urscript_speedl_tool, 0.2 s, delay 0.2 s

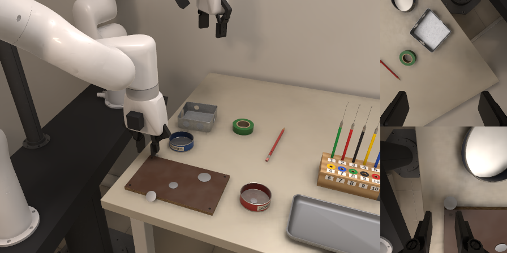R -114 518 699, -1 100 2, 93 1 -37, 32. L 60 296 951, 0 100 -1, -46 1 89, 89. Camera 566, 0 55 83, 100 1 0

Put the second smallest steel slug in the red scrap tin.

speedl(in_tool([0.051, 0.019, 0.012, -0.06, -0.02, 0.00]), a=5) # right
rq_move(163) # right
speedl(in_tool([0.000, 0.000, 0.000, 0.00, 0.00, 0.00]), a=5) # left
rq_move(0) # left
